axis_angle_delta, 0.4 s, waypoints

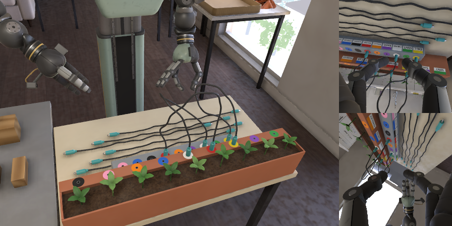R 471 -244 241, 44 67 -60, -82 2 -57, 27, tips 0 -23 145, 23 101 131, 0 21 147, -23 102 130. L 460 104 174, 55 -10 -83, 5 100 -8, 22, tips 0 20 145, 23 -103 129, 0 -19 147, -23 -103 129. Base. Camera 1162 -278 711, -70 32 -64, 36 93 7

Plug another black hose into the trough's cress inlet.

right position: 0.0 0.0 0.0; gripper: 2.7; thumb: 0.0 0.0 0.0; index: 0.0 0.3 -0.3; middle: 0.0 0.0 0.0; ring: 0.0 0.2 -0.2
left position: 0.0 0.0 0.0; gripper: 10.8; thumb: 0.0 5.1 0.2; index: 0.0 0.0 0.0; middle: 0.0 -5.1 0.1; ring: 0.0 0.1 0.1
base: 0.0 0.0 0.0
